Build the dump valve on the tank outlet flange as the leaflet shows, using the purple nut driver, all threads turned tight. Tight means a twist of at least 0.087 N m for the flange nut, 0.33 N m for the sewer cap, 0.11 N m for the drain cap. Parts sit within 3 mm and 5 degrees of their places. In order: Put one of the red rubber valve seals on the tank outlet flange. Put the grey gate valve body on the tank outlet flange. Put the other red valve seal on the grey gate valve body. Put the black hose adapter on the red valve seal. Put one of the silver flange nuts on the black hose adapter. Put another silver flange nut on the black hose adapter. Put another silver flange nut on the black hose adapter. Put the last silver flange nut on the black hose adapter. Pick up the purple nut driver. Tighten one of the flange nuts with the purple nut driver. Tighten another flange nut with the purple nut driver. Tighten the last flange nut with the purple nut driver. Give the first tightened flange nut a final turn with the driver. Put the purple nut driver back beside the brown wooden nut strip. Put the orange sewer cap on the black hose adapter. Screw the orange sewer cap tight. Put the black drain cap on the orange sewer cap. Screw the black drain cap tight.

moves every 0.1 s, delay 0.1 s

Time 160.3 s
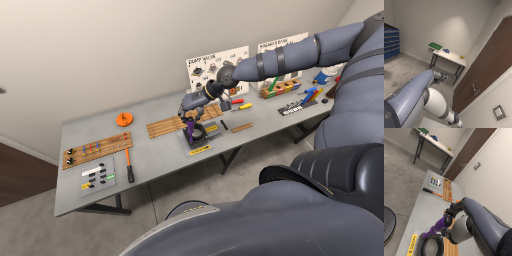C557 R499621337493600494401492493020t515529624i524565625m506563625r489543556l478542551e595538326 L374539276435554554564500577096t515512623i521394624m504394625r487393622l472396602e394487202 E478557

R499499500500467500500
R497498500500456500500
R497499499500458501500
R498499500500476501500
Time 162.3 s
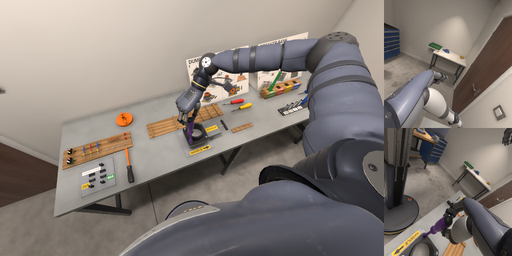C557 R499622337498599490427492432020t515529624i524565625m506563625r489543556l478542551e584551334 L374538276435554554564500577096t515512623i521394624m504394625r487393622l472396602e394487202 E478557

hold
hold
R502504501500522500500e520496491
R503504500500543500500e534490482
R505504499500544500500i497481493m500492498e532489482
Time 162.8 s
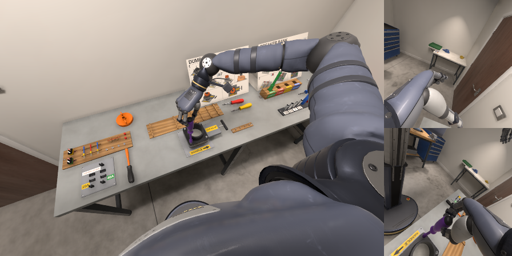C557 R498622337498600490425492435020t515529624i524565625m506563625r489543556l478542551e587551332 L374539276435554554564500577096t515512623i521394624m504394625r487393622l472396602e394487203 E478557

R504504498500535500500e521489487
R502504499500530500500e513485491
R501505500499528500500e505479495
R501505500499525500500e504484496
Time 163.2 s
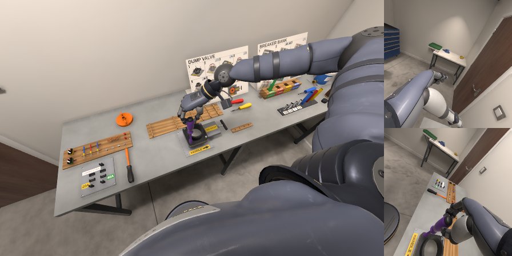C557 R499622337493600494401492487020t515529624i523565625m506563625r489543556l478542551e596545327 L374538276435554554564500577096t515512623i521394624m504394625r487393622l472396602e394487203 E478557

R501504498499521500500e505499496
R502504497499520500500e511514494
R503504498500520500500e513523493
R503505500500521500500e511528494
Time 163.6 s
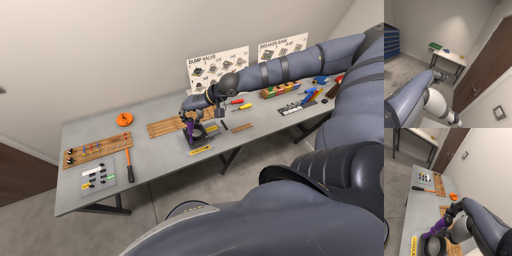C557 R499623337491599496403492525020t515529624i523565625m506563625r489543556l478542551e600543324 L374539276435554554564500577096t515512623i521394624m504394625r487393622l472396602e395487203 E478557

R502505500500528499500e507531495 Le500500501
R501505499500536499500
R501505499500542500500
R500504499500548500500
